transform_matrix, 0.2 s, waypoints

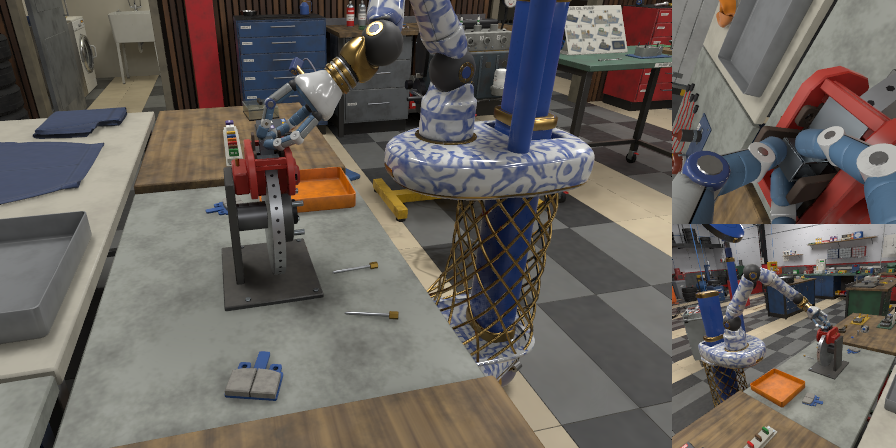R 555 313 1063, 82 0 -58, -58 2 -82, 13, tips 0 -7 147, 16 9 147, -17 9 147. Base. Camera 631 1157 1318, -20 -87 -46, -97 23 -1
matrix: -0.008 -0.575 0.818 0.555 -1.000 0.015 0.001 0.313 -0.013 -0.818 -0.575 1.063; gripper: 0.013; thumb: 0.000 -0.007 0.147; index: 0.016 0.009 0.147; middle: -0.017 0.009 0.147
base: 0.000 0.000 0.000

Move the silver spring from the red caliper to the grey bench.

matrix: -0.009 -0.576 0.818 0.555 -1.000 0.016 0.000 0.313 -0.013 -0.817 -0.576 1.062; gripper: 0.000; thumb: 0.000 -0.004 0.144; index: 0.009 0.005 0.144; middle: -0.009 0.005 0.144
